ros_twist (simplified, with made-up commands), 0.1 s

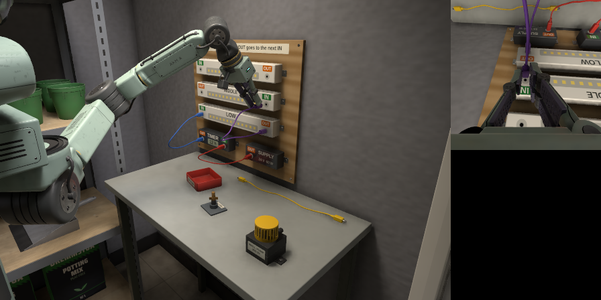R 852 -41 1124, 57 -10 -82, 7 99 -7, 13. Base. Camera 80 -639 1323, 68 64 -35, 68 -73 -2

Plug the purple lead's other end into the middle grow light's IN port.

twist: {linear: {x: 0.037, y: -0.004, z: 0.000}, angular: {x: 0.00, y: 0.00, z: 0.00}}
gripper: {position: 0.000}
cmd_vel: {linear: {x: 0.000, y: 0.000}, angular: {z: 0.00}}
